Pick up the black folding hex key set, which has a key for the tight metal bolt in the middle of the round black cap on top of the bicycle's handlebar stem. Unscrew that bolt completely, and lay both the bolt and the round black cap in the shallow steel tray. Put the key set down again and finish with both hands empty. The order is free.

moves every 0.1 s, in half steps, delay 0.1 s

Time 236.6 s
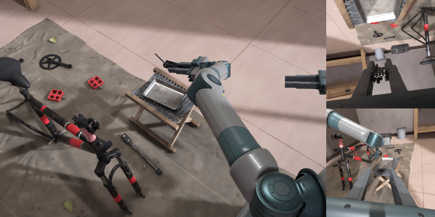C554 R631757470406526523531533589045e722774383 L512782513421542544450496414028e536708417

R500570500e502558496 L498570501e504562499
R498564501e500556497 L501564502e503558500
R500560500e502556499 L500560503e501554502
R498558501e500556500 L498558501e501552502
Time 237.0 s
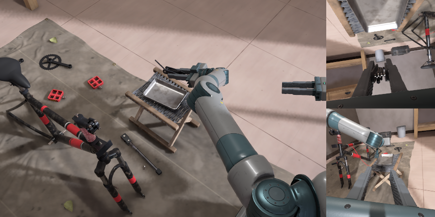C554 R631768470406526523531533589045e722783382 L512792513421542544450496414028e537718417

R498560501e502556499 L498560501e501552502
R498558501e501554502 L500558500e500552500
R498556501e501554502 L500558500e500552500
R500558500e503554500 L500558500e500552500
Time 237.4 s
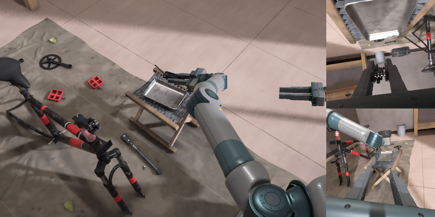C554 R631777470406526523531533589045e722792382 L512801513421541544450496414028e537727417

R500556500e501554502 L498558501e501550502
R500558500e502556499 L498558501e501552502
R498556501e501556502 L498556501e501550502
R498548501e501554504 L500550500e496546501
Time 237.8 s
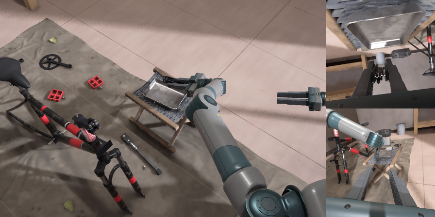C554 R631785470406526523531533589045e722801382 L512810513421541544450496414028e537736417

R498536501e502542506 L500536500e496532501
hold
hold
L498506501
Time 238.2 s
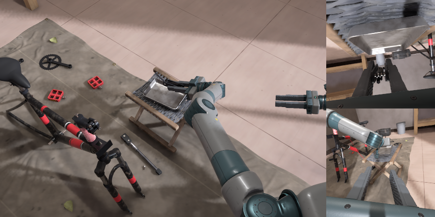C554 R631790470406526524531533589045e722808383 L512815513421541544450496414028e536742417

hold
hold
hold
L500518500
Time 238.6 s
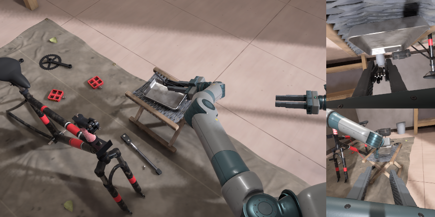C554 R631791470406526524531533589045e722809383 L512815513421541544450496414028e536742417

L498532501
L499550498
L497558500
L499556498
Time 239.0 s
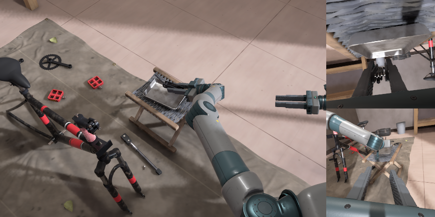C554 R631791470406526524531533589045e722809383 L511819513420542544450496413028e538745417

L497550500499500498500
L500538500
L500528500499500498510
L501518502
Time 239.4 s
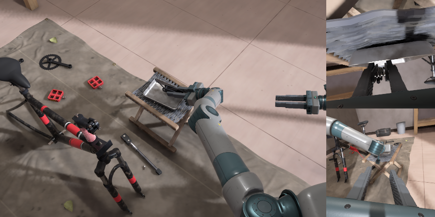C554 R631791470406526524531533589045e722809383 L511827512421542544450496413029e541752417

hold
hold
hold
hold
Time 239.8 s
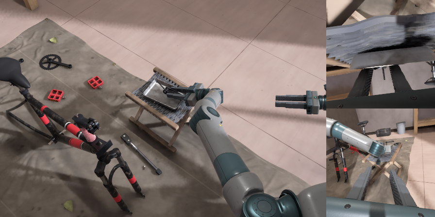C554 R631791470406526524531533589045e722809383 L511828512421542544450496413038e542753416

hold
hold
L499504498
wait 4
L503482498
L509456496
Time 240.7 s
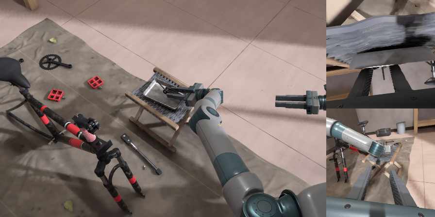C554 R631791470406526524531533589045e722809383 L511828512421542544450496413038e541753416

L514420492
L517396490500498500492e457408506
L504380485494492499500e462396505
L492370479488486497500e470390507
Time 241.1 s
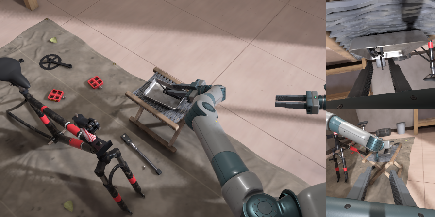C554 R631791470406526523531533589045e722809383 L513817511421542544450496414036e536744417

L479366474482480496500e473394500
L475366471480478492500
L473366470481478491500
L473366470480480490500
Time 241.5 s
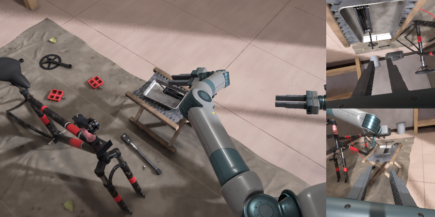C554 R631791470406526523531533589045e722809383 L511796507418546534457491410030e531728417

L475366471482482488500
L475366471481482487500
L476368473482484486500e495414489
L475368471484486484500e496412488
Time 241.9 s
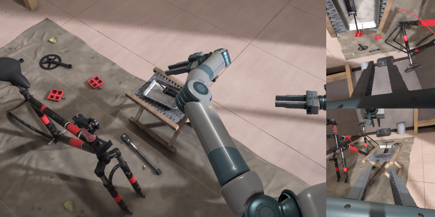C554 R631791470406526523531533589045e722809383 L507774503419554521466484408030e527714416

L472370468486488483500
L466372463487488482500
L456382455486490480500
L443392445488492479500
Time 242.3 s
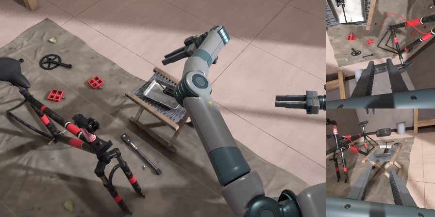C554 R631791470406526523531533589045e722809383 L503752498423562510471479407030e524701413

L429410432488494479500
L417428422490496480500
L408454413492496479500e409458425
L400474409494498477500
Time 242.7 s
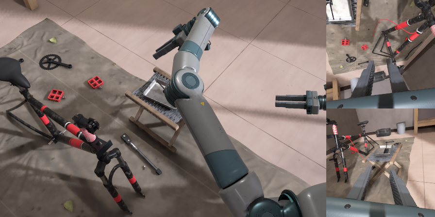C554 R631791470406526523531533589045e722809383 L493736488430571503471476407030e515691405

L398494406494500477500
L397508404494502477500
L395516405495502476500
L395520405498504477500
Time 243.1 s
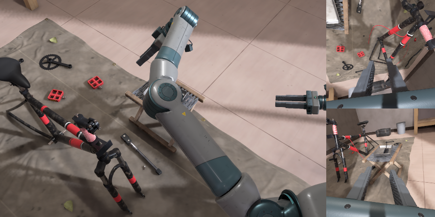C554 R631791470406526523531533589045e722809383 L477732473439579501469476408030e498688391

L395520405498504477500e413514392
L395520405501506477500e419516393
L396520407502508479500e425520391
L396518407504510478500e430528388
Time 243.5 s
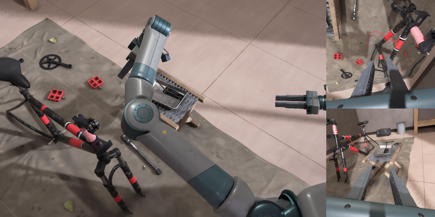C554 R631791470406526523531533589045e722809383 L461735458449586501463480409030e483691375

L396520407505512479500e436530391
L396518407506512481500
L396520410507514483500
L396518410508514484500
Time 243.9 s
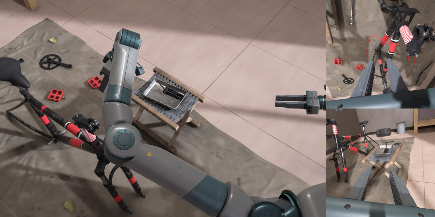C554 R631791470406526523531533589045e722809383 L444737443460591506456487411030e472696357

L396518410508516484500
L397518411510516486500
L415516426509514489500
L434512446509510491500
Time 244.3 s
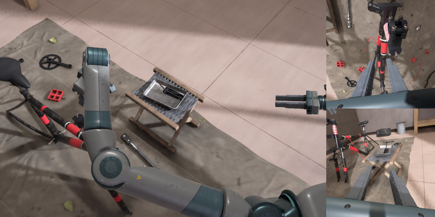C554 R631791470406526523531533589045e722809383 L427739429469594514448495415030e465703342

L462508468
L480506485
hold
hold
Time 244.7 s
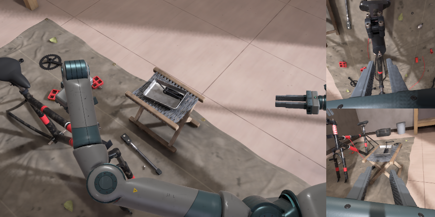C554 R631791470406526524531533589045e722809383 L419740422474595519444501417030e463706335

hold
L498520504500502500494
L498536504
L496550505
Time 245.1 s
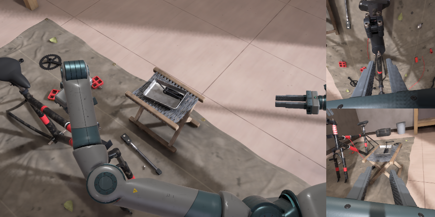C554 R631791470406526523531533589045e722809383 L419740422474595519444500417024e463706335

L498552504
L500544503
L501534502
hold
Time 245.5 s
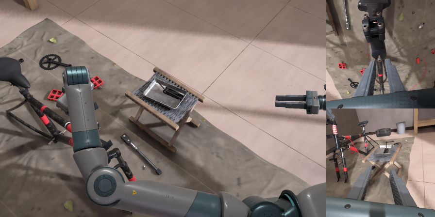C554 R631791470406526524531533589045e722809383 L419747422474595519443500418024e463709333

hold
L500508500
L500506500500500500476
hold
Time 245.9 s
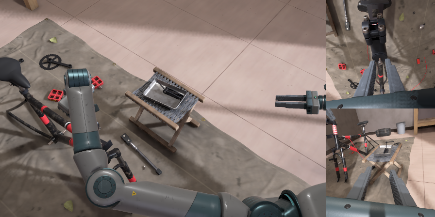C554 R631791470406526524531533589045e722809383 L419749422474595519443500418024e463710333

hold
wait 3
L495498503
L493488505e503482508
L490476507
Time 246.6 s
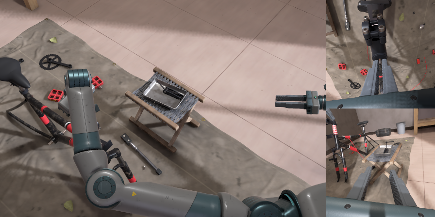C554 R631791470406526524531533589045e722809383 L419749422474595519443500418009e463710333

L487466509
L485458510
L485458510
L489468508
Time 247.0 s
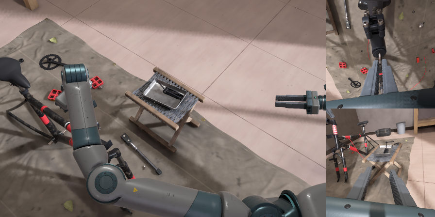C554 R631791470406526524531533589045e722809383 L418744423474595519443501418009e464706335

hold
L497498502498500501500
hold
hold
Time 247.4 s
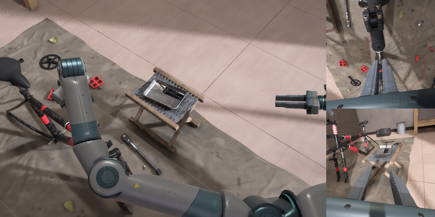C554 R631791470406526524531533589045e722809383 L416739424474595519443500418009e464704338

L522508521
L549512541500498500500
L579514566
L599516579498496501500
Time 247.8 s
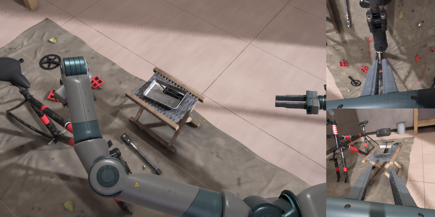C554 R631791470406526524531533589045e722809383 L419740426473595518443500418009e465704339

L609520587
L614520591497498500500e523476563
L614520591499498498500
L614518591499496498500
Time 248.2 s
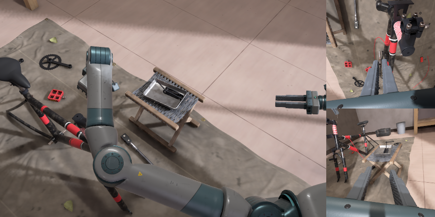C554 R631791470406526524531533589045e722809383 L436742439472594517445498417009e467702347

L614520591
L614520591497496500500
L614520591e547478589
L614518591e552478590
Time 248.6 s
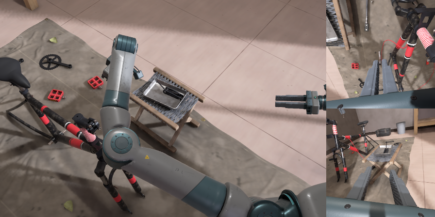C554 R631791470406526524531533589045e722809383 L454744453472595516446498416009e473699360

L613520589499498498500e557480590
L613524589499496498500e563486595
L610534588e565492591
L608546590
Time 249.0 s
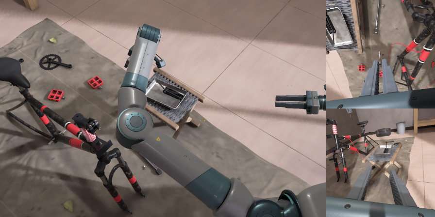C554 R631791470406526524531533589045e722809383 L473747467472595514448497415009e482696375

L601560585498498501500
L594576580
L584594573
L574610565
